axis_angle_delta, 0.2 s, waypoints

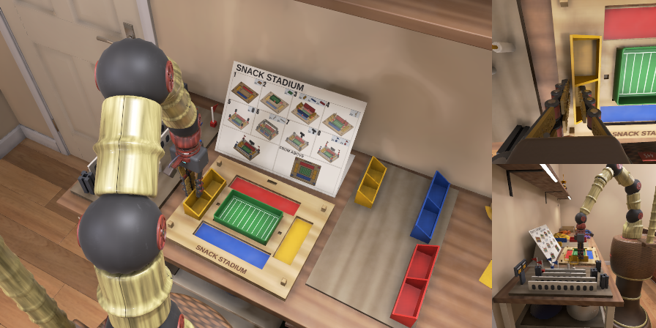R 478 249 66, 0 0 -100, 2 -100 0, 15. Base. Camera -99 -283 1085, 55 34 -76, 51 -86 -1

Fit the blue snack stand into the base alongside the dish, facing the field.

position: 0.1 -0.1 3.2; rotation: 0.34 -0.91 -0.24 0.1
base: 0.0 0.0 0.0
